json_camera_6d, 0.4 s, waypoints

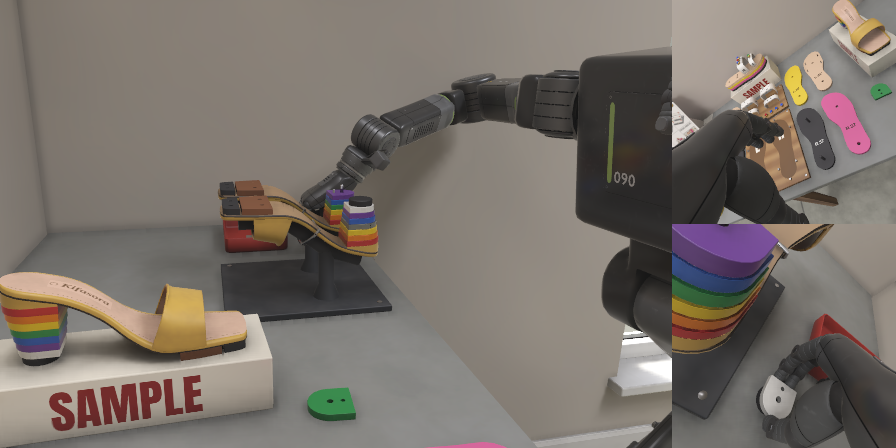R -27 35 1080, -1 96 27, -98 5 -20, 36, tips 15 20 125, 24 71 125, 6 70 125, -10 40 59, -21 39 53. L 272 -73 377, -1 96 27, 94 -8 32, 96, tips 15 12 123, 21 -106 124, 4 -106 125, -13 -107 122, -28 -104 102. Base. Camera 343, 1 -96 -27
{"right": {"position": [-0.027, 0.035, 1.080], "rotation": [0.208, 0.263, -0.942, -0.978, 0.048, -0.202], "gripper": 0.036, "thumb": [0.015, 0.020, 0.125], "index": [0.024, 0.071, 0.125], "middle": [0.006, 0.070, 0.125], "ring": [-0.010, 0.040, 0.059], "little": [-0.021, 0.039, 0.053]}, "left": {"position": [0.272, -0.073, 0.377], "rotation": [-0.332, -0.255, 0.908, 0.943, -0.080, 0.322], "gripper": 0.096, "thumb": [0.015, 0.012, 0.123], "index": [0.021, -0.106, 0.124], "middle": [0.004, -0.106, 0.125], "ring": [-0.013, -0.107, 0.122], "little": [-0.028, -0.104, 0.102]}, "base": [0.000, 0.000, 0.000]}

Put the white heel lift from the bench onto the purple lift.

{"right": {"position": [-0.027, 0.026, 1.077], "rotation": [0.208, 0.263, -0.942, -0.978, 0.048, -0.203], "gripper": 0.021, "thumb": [0.016, 0.032, 0.123], "index": [0.024, 0.066, 0.124], "middle": [0.006, 0.064, 0.123], "ring": [-0.010, 0.041, 0.057], "little": [-0.021, 0.040, 0.052]}, "left": {"position": [0.272, -0.073, 0.377], "rotation": [-0.332, -0.255, 0.908, 0.943, -0.080, 0.322], "gripper": 0.096, "thumb": [0.015, 0.012, 0.123], "index": [0.021, -0.106, 0.124], "middle": [0.004, -0.106, 0.125], "ring": [-0.013, -0.107, 0.122], "little": [-0.028, -0.104, 0.102]}, "base": [0.000, 0.000, 0.000]}
